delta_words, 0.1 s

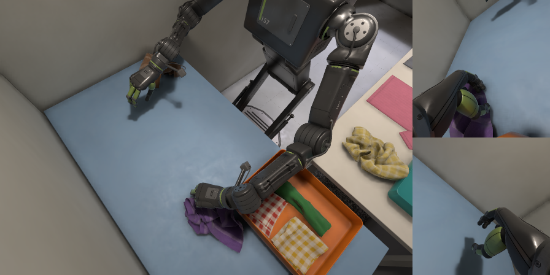R -218 733 541, -29 92 -25, -64 -38 -67, 46, tips 15 16 124, 24 77 126, 6 77 125, -10 41 66, -21 39 59. L 44 811 188, -1 100 1, 95 2 -30, 34, tips 15 -22 124, 24 -71 125, 6 -71 125, -10 -40 66, -22 -39 60. Base. Camera 830, 5 88 46, 100 -5 0

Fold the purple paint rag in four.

R right 0 open 1t500500500r500500500l500500500 L down 5 tipaway 0 open 1t500500500i500500500m500500500r500500500l500500500 B500500500
